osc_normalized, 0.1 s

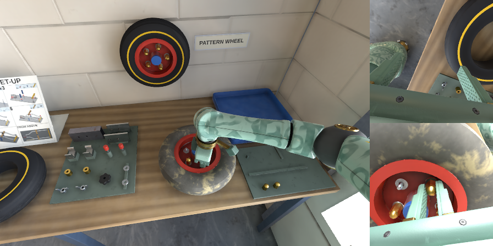R 437 -130 103, 1 -1 -100, -91 42 -1, 17. L 317 553 201, -1 0 -100, 98 18 -1, 96. Base. Head -9 47. Camera 110 -12 675, 67 -10 -73, -15 -99 0

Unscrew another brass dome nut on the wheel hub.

[0.000, 0.000, 0.000, 0.000, 0.000, 0.000, 0.79, 0.000, 0.000, 0.000, 0.000, 0.000, 0.000, -0.75, 0.000, 0.000, 0.000, 0.000, 0.000]
